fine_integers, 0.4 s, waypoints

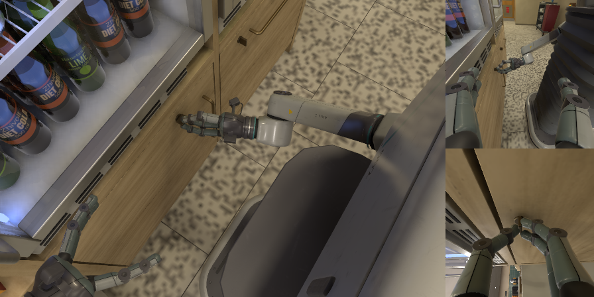R 453 -149 656, 89 46 -1, 0 -1 -100, 0, tips 0 -8 145, 12 9 146, -12 9 146. L 350 151 872, -8 -94 -33, -100 9 -1, 126, tips 0 75 145, 12 -74 147, -12 -74 147. Camera 166 107 1475, 19 -28 -94, -83 -56 0
45341,-14891,65599,-14034,8547,-8553,0,0,-774,14498,1152,919,14643,-1151,884,14630,34996,15116,87225,13693,-15114,9838,12610,0,7516,14543,1151,-7410,14652,-1152,-7410,14652

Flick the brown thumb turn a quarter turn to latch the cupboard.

45494,-14714,65707,-17863,6748,-10887,0,0,1534,13084,1152,-934,13766,-1152,-1049,13695,34987,15130,87238,13692,-15127,9844,12610,0,7516,14543,1152,-7410,14652,-1151,-7410,14652
